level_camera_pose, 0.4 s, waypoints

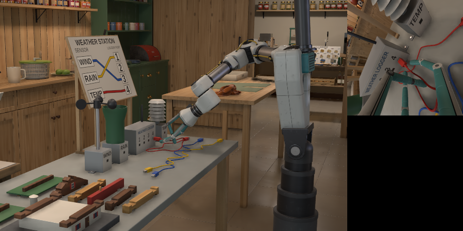R -49 499 2174, -71 64 29, 59 77 -25, 52, tips 0 53 154, 20 11 200, -19 11 199. Base. Camera 1305, 0 18 98, 100 -1 0
R488625793429564529559577475052t500500500i500500500m500500500 B500500500

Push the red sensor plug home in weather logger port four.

R488625793429564529559577476020i484491498m516491499
